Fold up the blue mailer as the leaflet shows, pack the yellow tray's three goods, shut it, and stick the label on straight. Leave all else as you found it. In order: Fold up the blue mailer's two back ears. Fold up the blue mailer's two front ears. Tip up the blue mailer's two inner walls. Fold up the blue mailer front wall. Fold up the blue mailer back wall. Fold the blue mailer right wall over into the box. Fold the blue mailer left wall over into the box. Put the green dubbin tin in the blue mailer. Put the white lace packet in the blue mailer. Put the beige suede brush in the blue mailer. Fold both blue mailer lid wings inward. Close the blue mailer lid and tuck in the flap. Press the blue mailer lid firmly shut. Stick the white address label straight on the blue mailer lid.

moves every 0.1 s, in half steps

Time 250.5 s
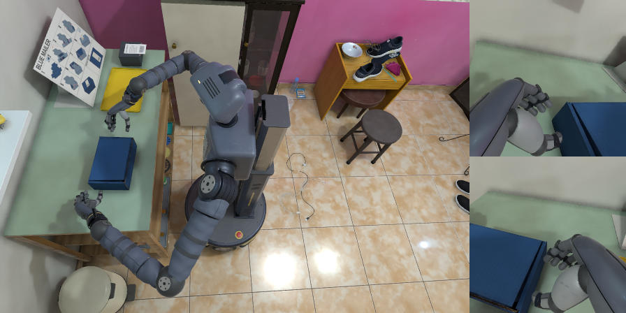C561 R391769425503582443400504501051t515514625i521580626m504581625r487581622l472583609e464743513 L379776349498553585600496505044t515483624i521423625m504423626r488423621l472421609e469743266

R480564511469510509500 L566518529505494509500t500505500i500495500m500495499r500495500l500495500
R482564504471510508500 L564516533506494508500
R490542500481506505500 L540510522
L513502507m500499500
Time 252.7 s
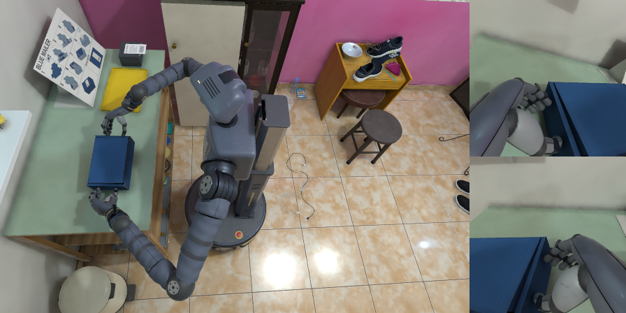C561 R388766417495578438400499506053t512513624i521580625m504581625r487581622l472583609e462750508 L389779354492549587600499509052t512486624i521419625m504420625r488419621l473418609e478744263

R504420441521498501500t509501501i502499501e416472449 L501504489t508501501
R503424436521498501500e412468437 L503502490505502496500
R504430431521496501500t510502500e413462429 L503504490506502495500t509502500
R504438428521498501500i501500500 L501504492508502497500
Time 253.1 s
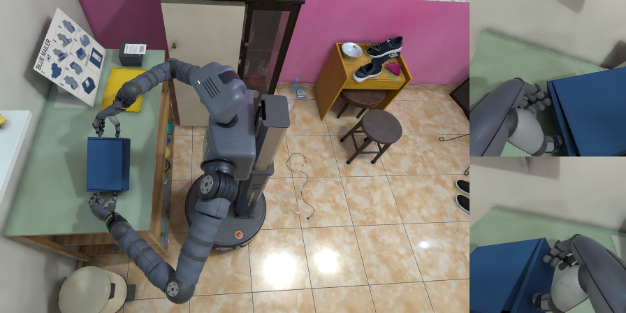C561 R388752408495587450400497505053t514512624i522580626m504581625r487581622l472583609e444742496 L389780350494547588600496509051t513485625i520419626m504420625r488419621l473418609e478740261

R504446431520498499500 L499502493506502498500t509503500i502502500e502498499
R504460438517498502500 L499500496506502498500t510503500e500500500
R503472449514500502500i500500499 L500500497t510503500e504508502
R501484463510500500500t507503500 L501498502i502502499
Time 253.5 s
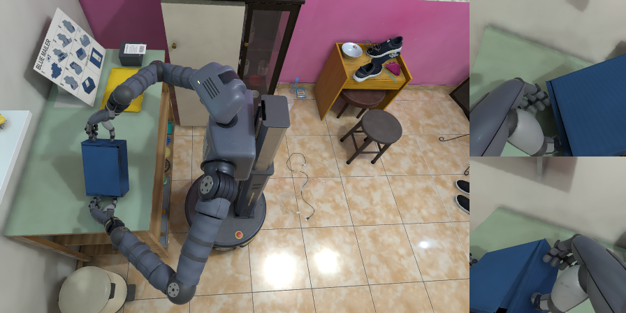C561 R388740394496593464400496502053t515512624i522579626m504581625r487581622l472583609e432733482 L389782347495545589599494508052t514486624i520419626m504420625r488419621l473418609e479741261

R502492473506500501500i499501500 L501496504503500500500t510503500
R502500483
L499492506t510502500i502502500
Rt507503501
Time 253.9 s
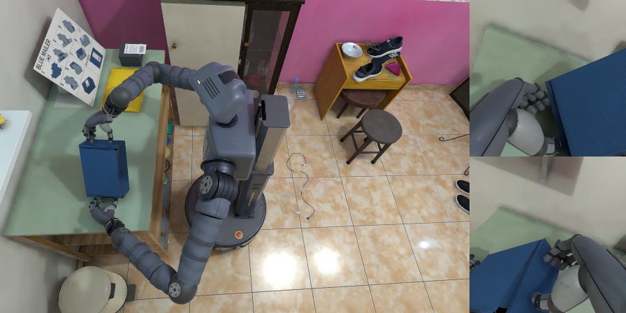C561 R389738391496594466400496502053t515513624i521581626m504581625r487581622l472583609e429731478 L389783346495544590599494508052t514487624i521420625m504420625r488419621l473418609e480742261

hold
hold
Rt507504500 Lt511502501
hold
hold
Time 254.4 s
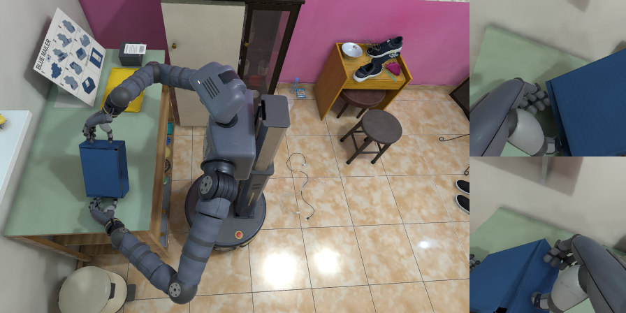C561 R389738391496594466400496502052t515513625i521581626m504581625r487581622l472583609e429731478 L389783346495544590599494508052t514487624i521420625m504420625r488419621l473418609e480742261

R502508499
R500518510496502501500 L500488510
R500528526491502502500 L501486514501500502500i502502501
R502544544486502501500t506502500 L501482520500500503500
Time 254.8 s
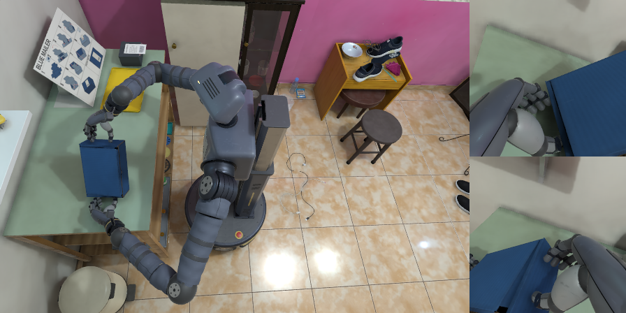C561 R388739394496593463400496502052t515514625i521581626m504581625r487581622l472583609e432733482 L389783347495545589599494508052t515487625i521420625m504420625r488419621l473418609e479741261

R502556557482504499500 L500480523500500503500
R501572563477504500500 L501480527498500504500e486488501
R501582563474502500500 L501482530498500504500t510502500e488500504
R503590559474502500500t510503500 L502484534498500504500e491512507
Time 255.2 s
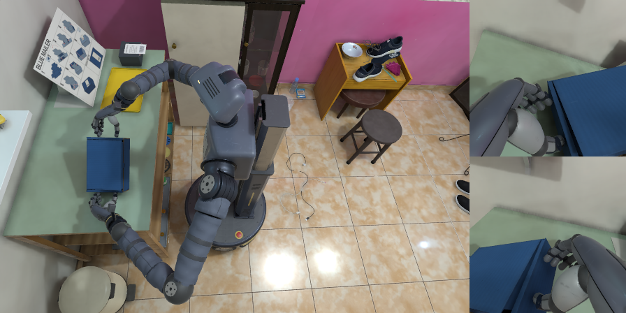C561 R388752408496586449400497504052t512513624i521581625m504581625r487581622l472583609e447744499 L389780350494547588600497509052t516487625i522420626m504420625r488419621l473418609e477738261

R504594550473504498500 L500486533498500504500i501502499
R504592538475502497500t511502500 L500490533498502504500
R502584529478502497500t512502500i500499500 L501494530i500501499
R504568518482502499500t513501500e546516520 L501494527498502501500t509500499
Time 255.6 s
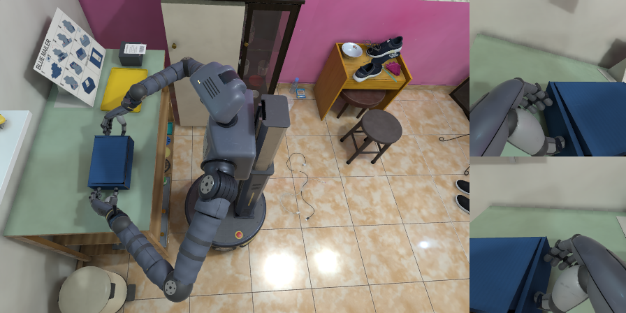C561 R388770419496576436400499505051t512515624i521581626m504581625r487581622l472583609e465750510 L389779355493550587600499509053t516488625i522421625m504420625r488419621l473418609e476742263

R503552508484502500500i500498500 L500496523i500499500
R504536502489502499500t514500501 L501498517t508499500
R503522500t514499501 L502500512501500502500
R502508506t514499501 L502500499i500500501
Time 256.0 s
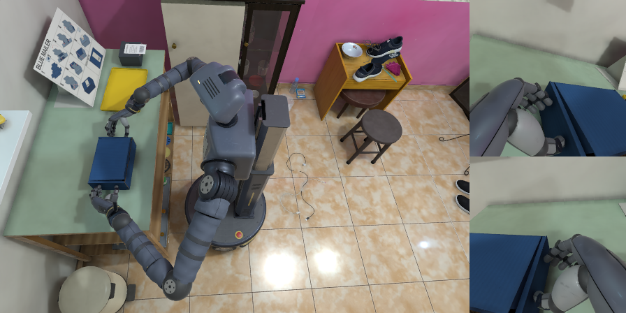C561 R388778422496572431400500506050t514515624i521580626m504581625r487581622l472583609e470751512 L389779357493551586600500508053t516488624i522420625m504420625r488419621l473418609e475743264

R503494513499500498500t514497500i500502500m500502500r500502500l500502500 L501498489t507499501i499500501
R509460511512496496500t511497500 L500496490t505499500
R515428503528490493500t504495500i500503500m500502500r500502500l500503500 L499498496t502499500i499500500
R519428482537488491500t502496500l500501500 Lt499499500
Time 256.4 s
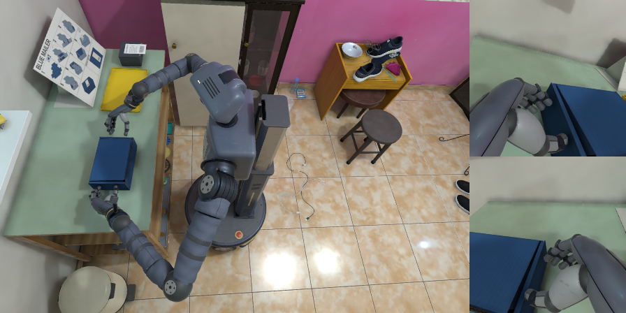C561 R390771424501578438400502502055t527512625i521582626m504582625r487583622l472585609e467746513 L390778355493550586600501508052t522487624i521420626m504420625r488419621l473418609e476742263

R523448459537490491500t491497500i500502500m500502500r500502500l500501500 Lt498499500
R528470435535494493500t489499500 Lt494500500
R529486418538496496500t490499500i500502500m500502500r500502500l500501500 L499500498t494500500
R531494407539496497500l500501500e399486401
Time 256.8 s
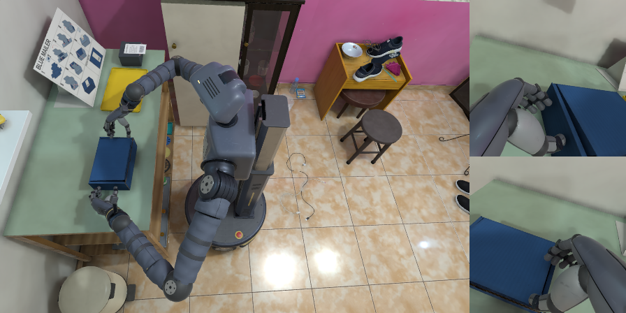C561 R395764414507590458400507498059t518509625i521583626m504584625r487585622l472586609e449744501 L389779355493550586600500508051t518486625i521420626m504420625r488419621l473418609e476742263

R531496404538498496500i500502500m500501500r500501500l500502500
R531496404538498496500r500501500l500501500
R530496412536496497500
R519498447522498498500
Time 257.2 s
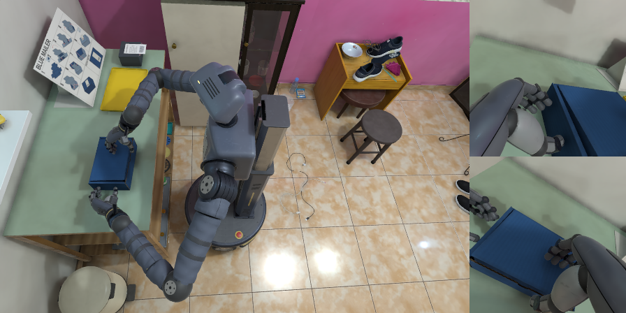C561 R402763394510598485401510498061t515509625i521585626m504585625r487586622l472588609e430739475 L389779355493550586600500508051t515486625i521420626m504420625r488419621l473418609e476742263

R506500482507500499500
R501500502
R501500504
hold
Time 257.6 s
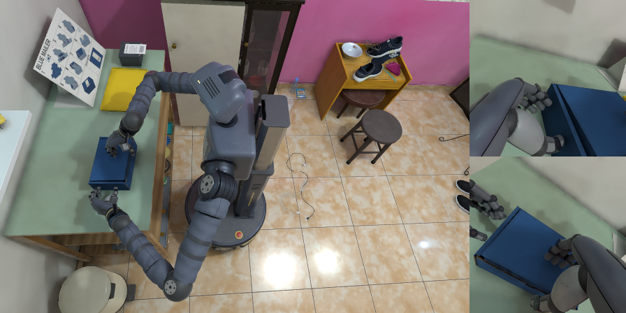C561 R404763390511599492401511499062t515509625i521586626m504585625r487586622l472588609e429738471 L389778355493550586600500508051t515486625i521420626m504420625r488419621l473418609e476742263

hold
hold
L502500499
hold
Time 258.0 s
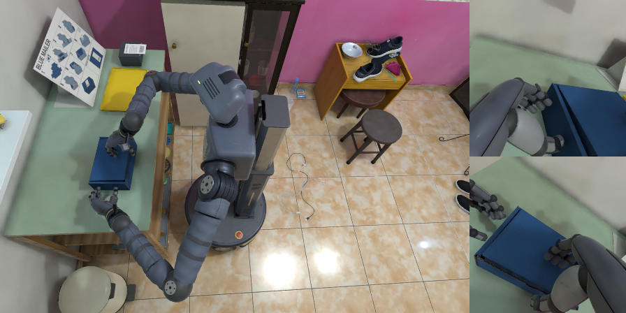C561 R404763390511599492401511499062t515509625i521586626m504585625r487586622l472588609e429738471 L389779355493550586600500508051t515486625i521420626m504420625r488419621l473418609e476742263

hold
L500500500
hold
R503508500500498497500
R507520499501498494500
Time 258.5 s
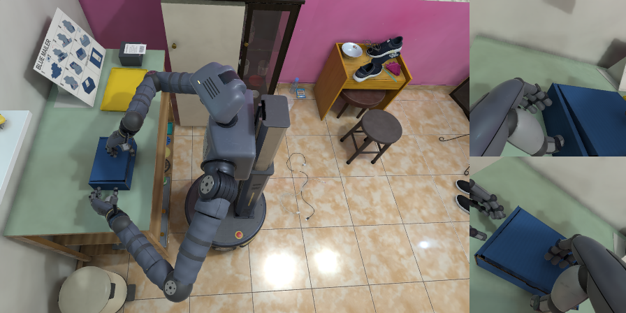C561 R404764390512599492401511498062t515509625i521586626m504585625r487586622l472588609e429738472 L389779355493550586600500508051t515486625i521420626m504420625r488419621l473418609e476742263

R510526500499498493500
R506520501499500493500
R503512500
R503514500501500494500
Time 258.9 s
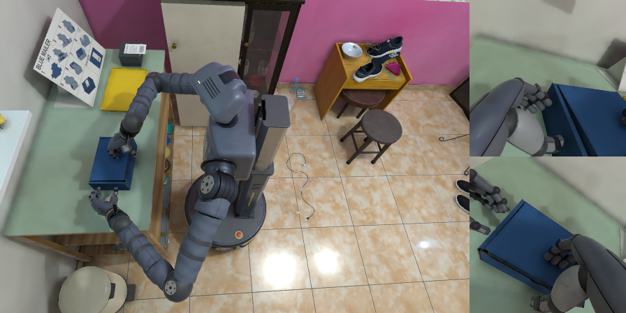C561 R405767390515599492401515498062t515509625i521586626m504585624r487586622l472588609e430740472 L389778355493550586600500508051t515486625i521420626m504420625r488419621l473418609e476741263

R503514500m499501501
hold
Rm499502502
hold
Rm500502503
R502498509498500494500 L509492498496496498500
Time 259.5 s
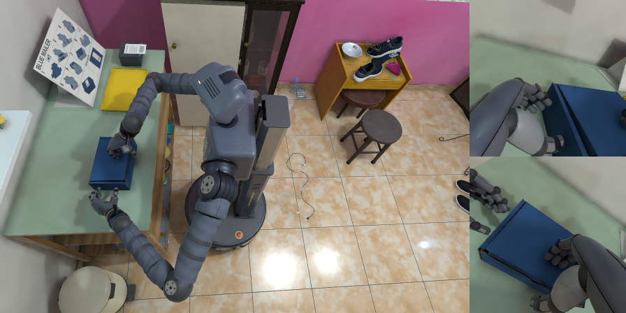C561 R405767390515598492401515498061t515509625i521586626m504585624r487586622l472588609e430740472 L390779355493550586600500508051t515486625i521420626m504420625r488419621l473418609e476742263

R499470521493500495500 L522478493490488497500
R495462545484502500500m499502502e519488556 L533468490486480498500
R487474571474504505500m500500499 L536466494483476498500
R484494592465504507500m500499499 L535474505485476497500
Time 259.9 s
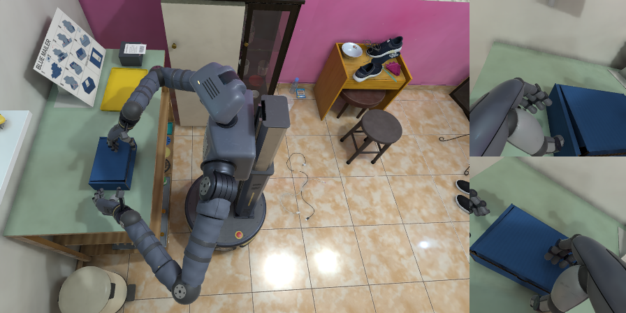C561 R404761399515597481401514497063t515509625i521586626m504587627r487586622l472588609e435740484 L395773352483558579598500521051t515486625i521420626m504420625r488419621l472418609e483744261

R481504602462504507500 L534482514486476496500
R479512599463504509500m500499499 L526488513490482497500
R481518589463504509500 L512494506
R483530569463506509500
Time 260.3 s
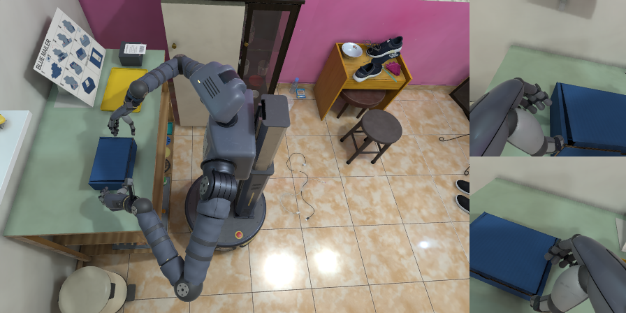C561 R399763419508588454400508497062t515509625i521586626m504585625r487586622l472588609e458744509 L400770354474564572594500533051t515486625i521420626m504420625r488419621l473418609e484748263

R485544545466508509500
R486558521468510508500
R488566504468510508500
R493556491477508506500
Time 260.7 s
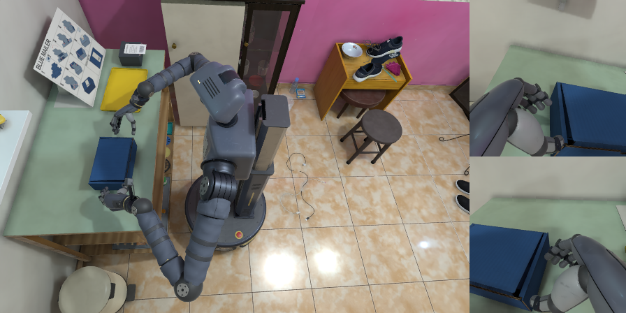C561 R396773424501576435400502501062t515509625i521586626m504585625r487586622l472588609e474748516 L400771354475564572594500533051t515486625i521420626m504420625r488419621l473418609e484748263

R496530482490504503500e507522492
R499508483497502502500e494510492
R500500490
hold
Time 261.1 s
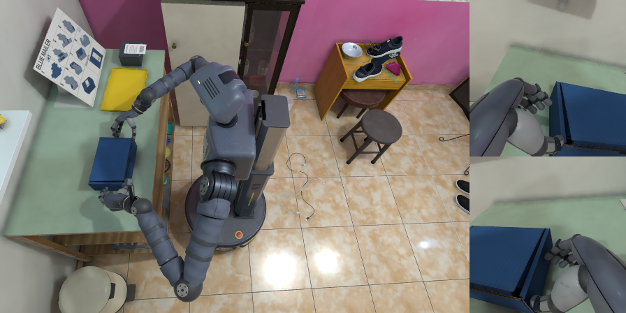C561 R395778421497571430400500504062t515508625i521586626m504585625r487586622l472588609e475751515 L400771354475564573594500533051t515486625i521420626m504420625r488419621l473418609e484748263

hold
hold
L498502507
L498504514
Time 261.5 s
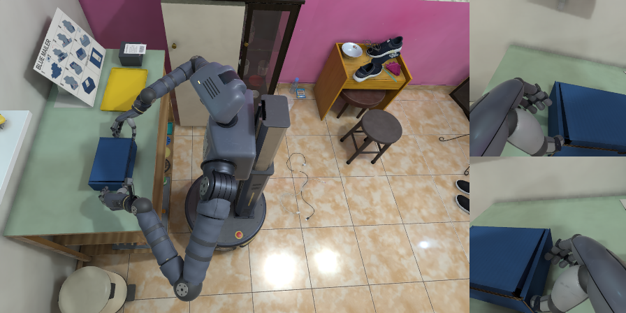C561 R395778421497571430400500504062t514508625i521586626m504585625r487586622l472588609e475751514 L400771355475564573594500533051t515486625i521420626m504420625r488419621l473418609e483749263

Rt501499500 L497504515
L497504512
L500502510498502501500
L502502509
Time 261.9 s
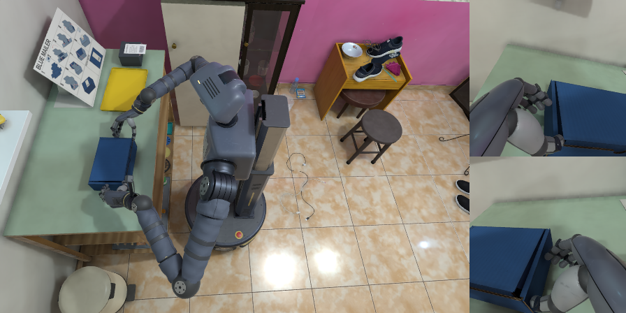C561 R395778421497571430400500504062t515508625i521586626m504585625r487586622l472588609e475751514 L400771358475564572595501532051t516486624i521420626m504420625r488419621l473418609e481751265

L501502507t499501500
L499502506
Rt501500499 L499504506
L501504507t499502500
